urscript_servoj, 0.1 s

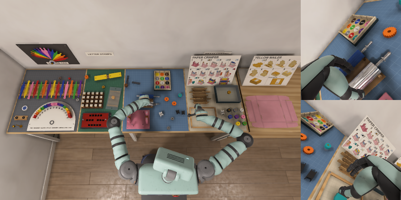R joints 85 80 -75 122 83 -88 110, 514 -262 169, 0 1 -100, 97 -26 0, 37, tips 12 15 105, 20 65 106, 6 64 106. L joints 91 44 -88 78 90 -69 78, 620 126 75, -19 0 -98, -98 3 19, 51, tips 13 -8 104, 20 -71 106, 6 -71 105. Torso joints 220. Base. Camera 111 99 1420, 37 0 -93, 0 -100 0
servoj([1.4755, 1.3975, -1.3018, 2.1296, 1.4468, -1.5319, 1.9191]) # right
rq_move(137) # right
set_thumb([0.012, 0.015, 0.105]) # right
set_index([0.020, 0.065, 0.106]) # right
set_middle([0.006, 0.064, 0.106]) # right
servoj([1.5962, 0.7758, -1.5396, 1.3606, 1.5783, -1.1988, 1.3677]) # left
rq_move(95) # left
set_thumb([0.013, -0.008, 0.104]) # left
set_index([0.020, -0.071, 0.106]) # left
set_middle([0.006, -0.071, 0.105]) # left
set_torso([0.220])
set_base([0.000, 0.000, 0.0000])

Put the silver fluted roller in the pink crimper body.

servoj([1.4702, 1.4284, -1.3201, 2.0959, 1.4694, -1.5967, 2.0337]) # right
servoj([1.5961, 0.7761, -1.5392, 1.3605, 1.5785, -1.1981, 1.3654]) # left
rq_move(94) # left
set_middle([0.005, -0.070, 0.105]) # left
set_base([0.000, 0.000, -0.0003])
